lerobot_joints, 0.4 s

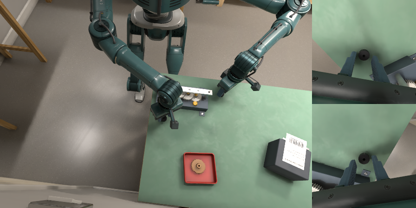R joints 85 -4 -92 49 -92 86 -156, 551 42 35, 0 0 -100, 49 -87 1, 37. L joints 87 66 -96 111 86 -82 85, 419 306 35, 1 0 -100, 64 -77 1, 36. Torso joints 367. Base. Camera 820 -14 735, -42 3 -91, -3 100 5
{"right_j1.pos": 85.5, "right_j2.pos": -4.4, "right_j3.pos": -92.3, "right_j4.pos": 48.9, "right_j5.pos": -92.5, "right_j6.pos": 85.6, "right_j7.pos": -155.5, "right_grip.pos": 34, "left_j1.pos": 87.4, "left_j2.pos": 66.0, "left_j3.pos": -96.1, "left_j4.pos": 111.1, "left_j5.pos": 85.6, "left_j6.pos": -82.1, "left_j7.pos": 85.4, "left_grip.pos": 33, "t1.pos": 367.4, "forward.pos": 0.0, "left.pos": 0.0, "turn_left.pos": 0.0}

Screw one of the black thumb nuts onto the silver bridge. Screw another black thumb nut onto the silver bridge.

{"right_j1.pos": 85.5, "right_j2.pos": -4.4, "right_j3.pos": -92.3, "right_j4.pos": 48.9, "right_j5.pos": -92.5, "right_j6.pos": 85.7, "right_j7.pos": -155.5, "right_grip.pos": 34, "left_j1.pos": 89.0, "left_j2.pos": 65.8, "left_j3.pos": -98.0, "left_j4.pos": 110.9, "left_j5.pos": 86.3, "left_j6.pos": -81.5, "left_j7.pos": 112.6, "left_grip.pos": 33, "t1.pos": 366.7, "forward.pos": 0.0, "left.pos": 0.0, "turn_left.pos": 0.0}
